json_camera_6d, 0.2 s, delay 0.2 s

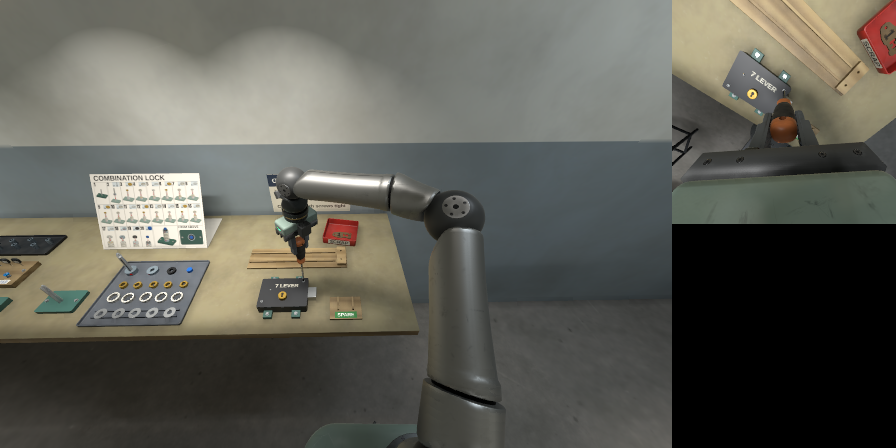R -109 68 752, -2 75 66, 73 -44 52, 31. Camera 751, 0 -76 -65
{"arm": {"position": [-0.109, 0.068, 0.752], "rotation": [-0.680, -0.493, 0.542, 0.733, -0.441, 0.519], "gripper": 0.031}}

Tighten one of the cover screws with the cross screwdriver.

{"arm": {"position": [-0.111, 0.073, 0.754], "rotation": [0.192, -0.656, 0.730, 0.981, 0.122, -0.149], "gripper": 0.022}}
